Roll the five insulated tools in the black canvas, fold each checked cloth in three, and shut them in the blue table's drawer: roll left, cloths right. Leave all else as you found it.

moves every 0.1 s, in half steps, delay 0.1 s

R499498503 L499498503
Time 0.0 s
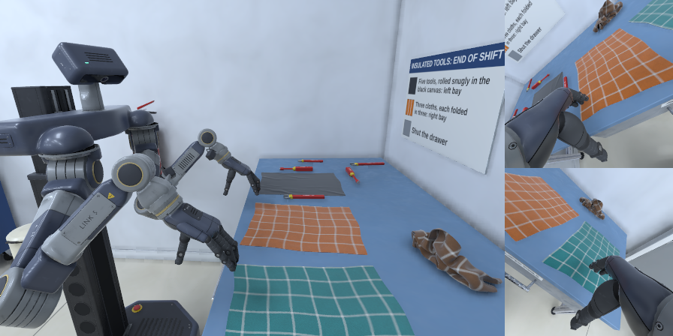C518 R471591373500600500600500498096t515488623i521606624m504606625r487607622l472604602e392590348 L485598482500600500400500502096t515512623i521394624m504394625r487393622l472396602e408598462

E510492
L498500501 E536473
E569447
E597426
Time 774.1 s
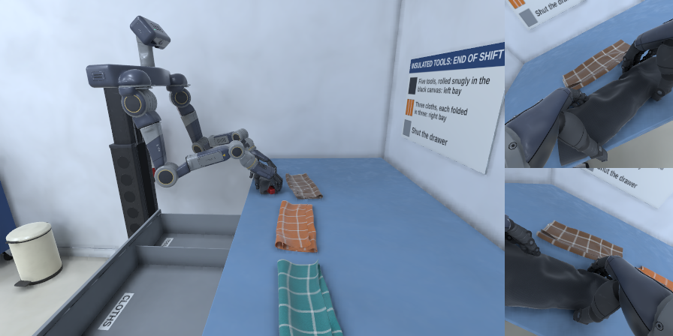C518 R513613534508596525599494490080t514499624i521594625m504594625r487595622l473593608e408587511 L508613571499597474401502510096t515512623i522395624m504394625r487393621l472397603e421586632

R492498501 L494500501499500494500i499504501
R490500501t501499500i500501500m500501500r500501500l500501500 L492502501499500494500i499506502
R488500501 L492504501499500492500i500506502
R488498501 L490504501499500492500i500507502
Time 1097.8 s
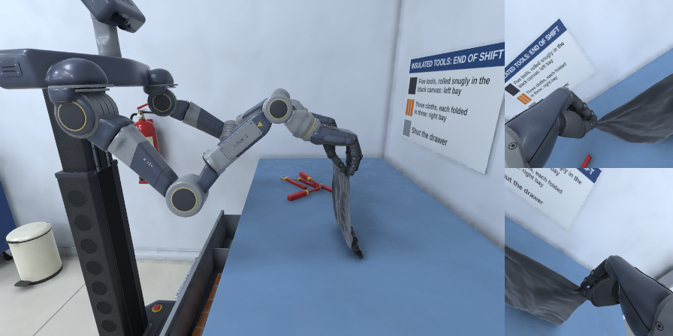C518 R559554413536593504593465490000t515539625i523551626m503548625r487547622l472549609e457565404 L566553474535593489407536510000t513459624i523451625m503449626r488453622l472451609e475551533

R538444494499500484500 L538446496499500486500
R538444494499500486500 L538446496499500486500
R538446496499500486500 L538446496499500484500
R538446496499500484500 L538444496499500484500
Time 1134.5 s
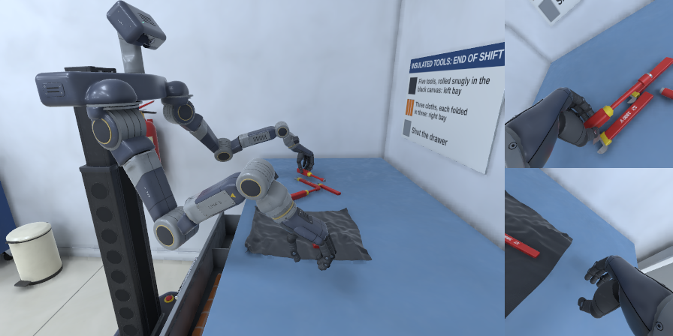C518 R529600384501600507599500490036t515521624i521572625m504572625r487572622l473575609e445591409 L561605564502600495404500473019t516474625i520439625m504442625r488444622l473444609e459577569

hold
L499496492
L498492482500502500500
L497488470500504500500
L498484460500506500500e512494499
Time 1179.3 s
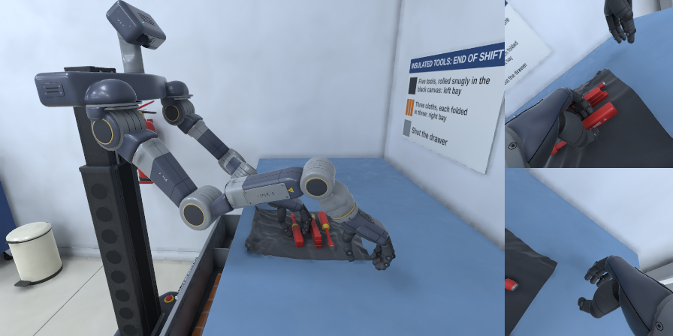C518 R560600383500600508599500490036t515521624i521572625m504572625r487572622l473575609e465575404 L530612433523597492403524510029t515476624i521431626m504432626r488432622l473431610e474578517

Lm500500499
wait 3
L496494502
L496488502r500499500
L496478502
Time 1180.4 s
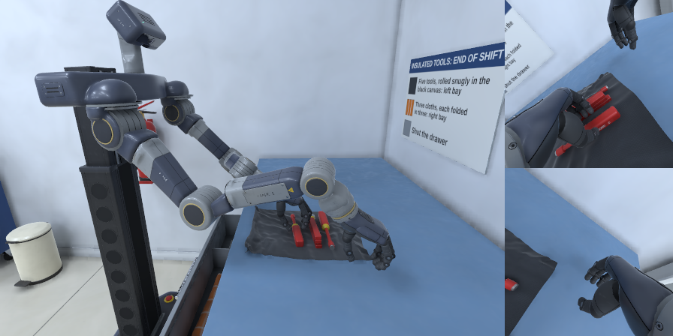C518 R560600383500600508599500490036t515521624i521572625m504572625r487572622l473575609e465575404 L529606434523597492403524510029t515475625i521431626m504431626r488430622l473429610e475577517

hold
Lt500504500i500496500m500496500r500497500l500496500
Lt500503500i500497500m500497500
L500498502500500502500t500505500i500495500m500495500r500495500l500495500
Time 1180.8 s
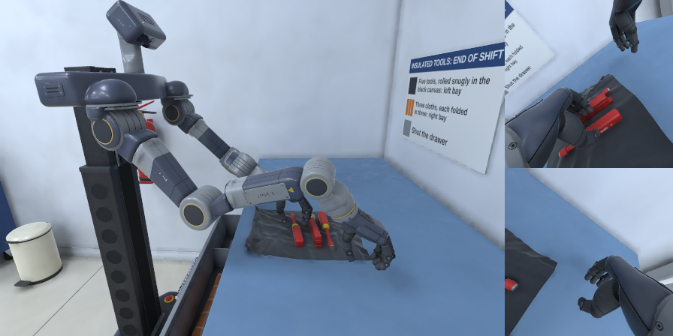C518 R560600383500600508599500490036t515521624i521572625m504572625r487572622l473575609e465575404 L529604434523597492403524510036t515479625i521428626m504428625r488427622l473425610e476577517

L500498504t500503500i500498500m500498500r500497500l500498500
L502498504t500506500i500495500m500495500r500495500l500495499
Lt500503500i500498500m500498500r500498500l500498499
L502498504t500506500i500494500m500494500r500494500l500495500
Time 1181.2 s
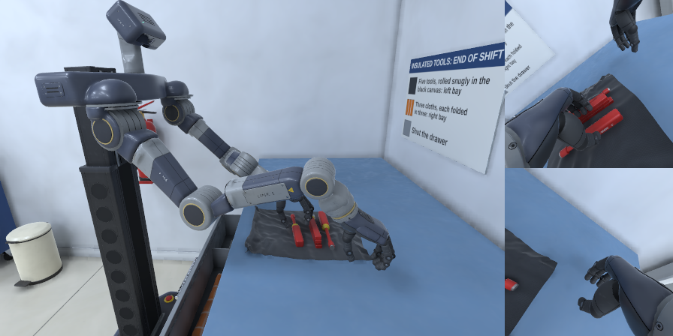C518 R560600383500600508599500490036t515521624i521572625m504572625r487572622l473575609e465575404 L530604434522597492403523510046t515484625i521423626m504423625r487422622l473420609e476577517

L502498504t500502500i500497500m500497500r500497500l500497500
L504498504500500502500t500506500i500493500m500494500r500494500l501497501e508492501
L504498504t500503500i500497500m500497500r500497500l500497500
L506498503t500507500i500494500m500494500r500494500l500495499
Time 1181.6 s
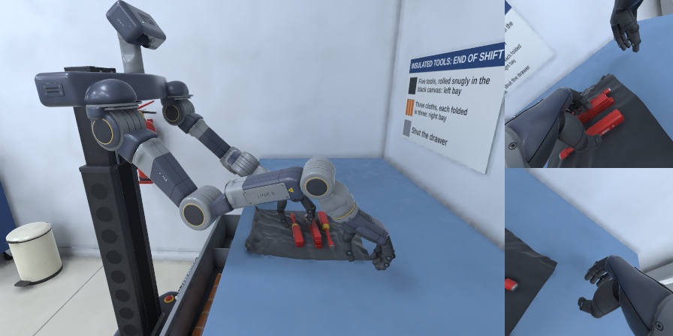C518 R560600383500600508599500490036t515521624i521572625m504572625r487572622l473575609e465575404 L531604434522597492403523510057t515489625i521417626m504417625r487417622l473415609e477576517

L507500505t500504500l500495499
L507498505t500506500i500494500m500494500r500494500l500494498
L507498505t500505500m500495500r500495500l500496499
L506498503t500506500i500495500m500494500r500495500l500496498
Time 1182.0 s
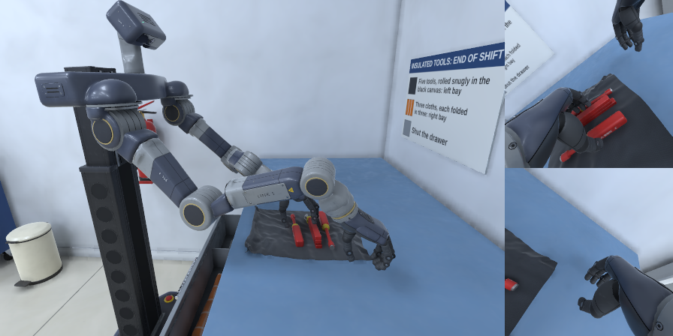C518 R560600383500600508599500490036t515521624i521572625m504572625r487572622l473575609e465575404 L533604435521597493403522510070t515495625i521411626m504411625r487410622l473408608e477575517

L508500503500500502500t500505500i500495500m500495500r500495500l499494498
L509498505t500505500i500495500m500495500r500495500l499494498
L511498505t501505500i500495500m500495500r500495500l499494497
L511498505
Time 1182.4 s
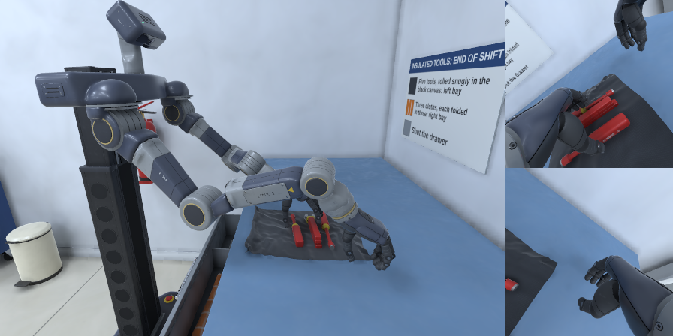C518 R560600383500600508599500490036t515521624i521572625m504572625r487572622l473575609e465575404 L535604435520598493403521510084t514502625i521404626m504404626r487403622l472404607e478575517

L509498505t500503500i500498500m500497500r500497500l500497499
L504498504l501500500
L502498502
L500498502l500499500
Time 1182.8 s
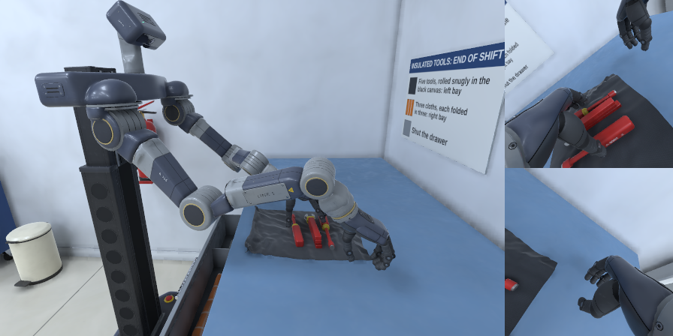C518 R560600383500600508599500490036t515521624i521572625m504572625r487572622l473575609e465575404 L537604436520598493403521510093t515507625i521400626m504400626r487399622l472400605e478574517

Ll499499500
hold
hold
L498504504
L499508506
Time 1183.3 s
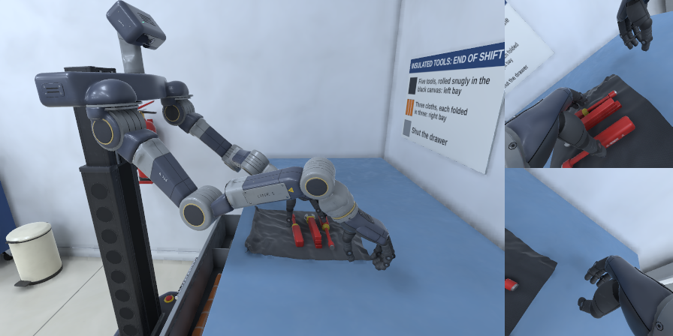C518 R560600383500600508599500490036t515521624i521572625m504572625r487572622l473575609e465575404 L537604436521598493403521510093t515507625i521400626m504399626r487399622l472400605e478574517

L499514510
L499518512
L499520512
L499518512
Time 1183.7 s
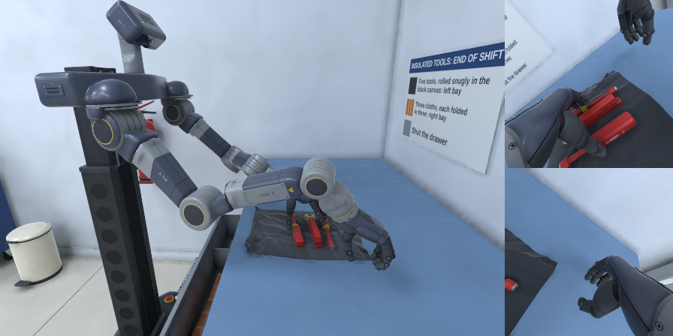C518 R560600383500600508599500490036t515521624i521572625m504572625r487572622l473575609e465575404 L537608438521598493403521510093t515507625i521400626m504399626r487399622l472400605e477576519

L501510508
L504502504
L510500501
L514498501
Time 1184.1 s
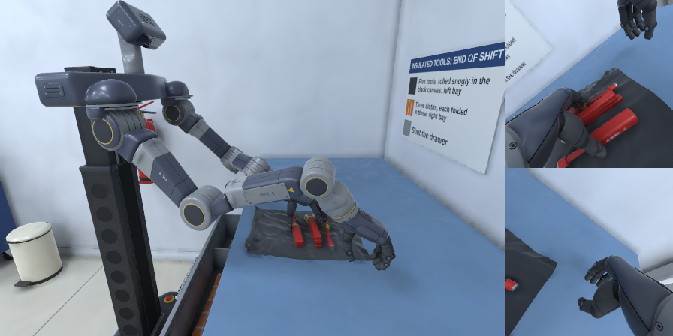C518 R560600383500600508599500490036t515521624i521572625m504572625r487572622l473575609e465575404 L538610439521598493403521510093t515507624i521400626m504399626r487399622l472400605e476577520

L516498500
L518498500t500499501i500499500l500499500
L520498500498500504500t500494501i500501500m500501500
L518498500499498506500t501500500i500499500m500499500r500499500
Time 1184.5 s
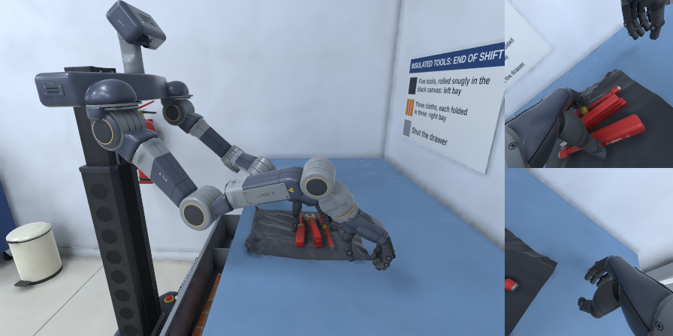C518 R560600383500600508599500490036t515521624i521572625m504572625r487572622l473575609e465575404 L543610438520598493403521510093t515508624i521399626m504399626r487399622l472400605e478575519

L516500500501500506500t500502500
L514502499501500506500t500504499
L510502501501500508500t500501499e513482491
L506502501501500510500
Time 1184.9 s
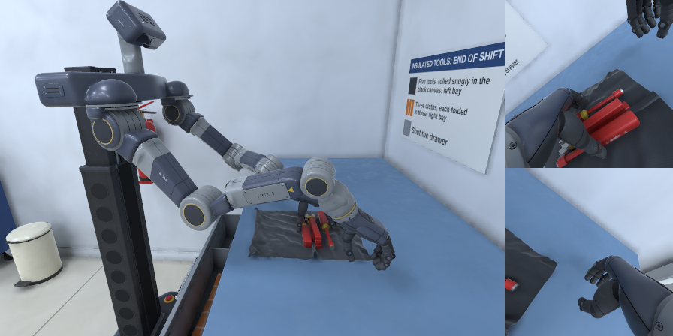C518 R560600383500600508599500490036t515521624i521572625m504572625r487572622l473575609e465575404 L546611438514599493402515510094t515509624i521400626m504399626r487398622l472401605e479573517

L502502502501500512500
L500504502501500514500
L500504502501500512500t500499501
L500502502501500510500
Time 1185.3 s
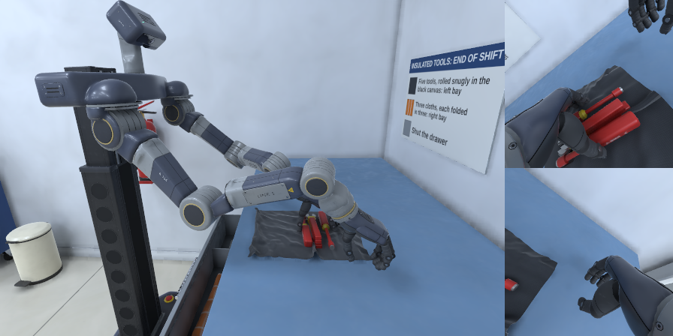C518 R560600383500600508599500490036t515521624i521572625m504572625r487572622l473575609e465575404 L547612438505600494401506510094t515509624i521400626m504399626r487398622l472401605e481570515

L500500502501500508500t500498501
L500502502501500506500
hold
Lt500497501
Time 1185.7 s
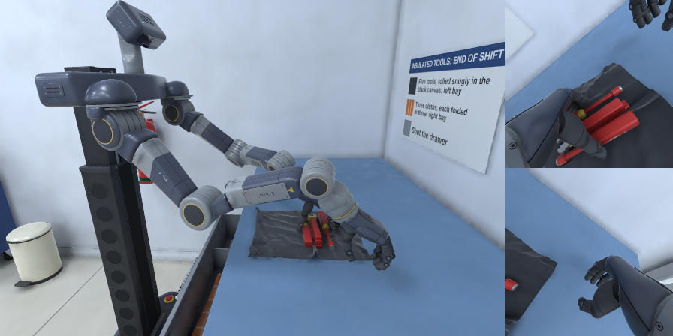C518 R560600383501600508599500490036t515521624i521572625m504572625r487572622l473575609e465575404 L547613438499600495401500510095t515509624i521400626m504399626r487398622l472401605e482568513

hold
hold
Lt501499500i500498499r500502500l501500500
Lt501495501i500499500m500501500r500504500l500501501
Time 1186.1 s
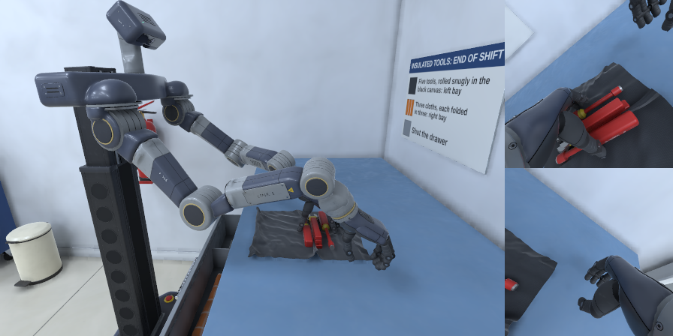C518 R560600383500600508599500490036t515521624i521572625m504572625r487572622l473575609e465575404 L547613438499600495401500510093t515507624i521400626m504399626r487398622l472401605e482568513

L496498502t500493502i499500500m500502500
Lt500493502
L496498502t500496501
L494500503t500496501i500501500
